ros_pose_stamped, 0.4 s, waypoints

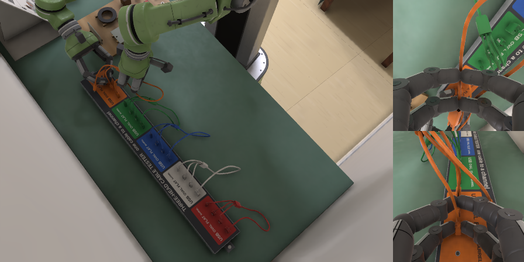R 606 -45 59, 17 86 -48, 98 -20 -1, 0, tips 18 -6 144, 18 5 144, -18 8 146, -18 -10 146. L 577 49 129, 5 -15 -99, 95 32 0, 0, tips 18 8 132, 18 -5 132, -18 -6 132, -18 7 132. Base. Camera 885 431 980, -32 -17 -93, -61 79 6
right_pose: {position: {x: 0.6063, y: -0.0449, z: 0.0587}, orientation: {x: -0.668, y: -0.541, z: -0.395, w: 0.326}}
right_gripper: {position: 0.0000}
right_thumb: {thumb_x: 0.0185, thumb_y: -0.0057, thumb_z: 0.1435}
right_index: {index_x: 0.0184, index_y: 0.0052, index_z: 0.1438}
right_middle: {middle_x: -0.0184, middle_y: 0.0078, middle_z: 0.1464}
right_ring: {ring_x: -0.0184, ring_y: -0.0099, ring_z: 0.1462}
left_pose: {position: {x: 0.5773, y: 0.0489, z: 0.1289}, orientation: {x: 0.580, y: 0.811, z: -0.045, w: 0.064}}
left_gripper: {position: 0.0000}
left_thumb: {thumb_x: 0.0181, thumb_y: 0.0084, thumb_z: 0.1317}
left_index: {index_x: 0.0184, index_y: -0.0051, index_z: 0.1319}
left_middle: {middle_x: -0.0184, middle_y: -0.0061, middle_z: 0.1316}
left_ring: {ring_x: -0.0184, ring_y: 0.0071, ring_z: 0.1316}
base: {forward: 0.0000, left: 0.0000, turn_left: 0.000}

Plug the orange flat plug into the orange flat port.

right_pose: {position: {x: 0.6063, y: -0.0442, z: 0.0569}, orientation: {x: -0.667, y: -0.541, z: -0.395, w: 0.327}}
right_gripper: {position: 0.0032}
right_thumb: {thumb_x: 0.0184, thumb_y: -0.0099, thumb_z: 0.1437}
right_index: {index_x: 0.0184, index_y: 0.0091, index_z: 0.1450}
right_middle: {middle_x: -0.0184, middle_y: 0.0027, middle_z: 0.1443}
right_ring: {ring_x: -0.0184, ring_y: -0.0044, ring_z: 0.1439}
left_pose: {position: {x: 0.5773, y: 0.0490, z: 0.1283}, orientation: {x: 0.580, y: 0.811, z: -0.045, w: 0.064}}
left_thumb: {thumb_x: 0.0181, thumb_y: -0.0061, thumb_z: 0.1212}
left_index: {index_x: 0.0184, index_y: 0.0165, index_z: 0.1149}
left_middle: {middle_x: -0.0184, middle_y: 0.0154, middle_z: 0.1156}
left_ring: {ring_x: -0.0184, ring_y: -0.0139, ring_z: 0.1161}
base: {forward: -0.0001, left: -0.0002, turn_left: 0.000}
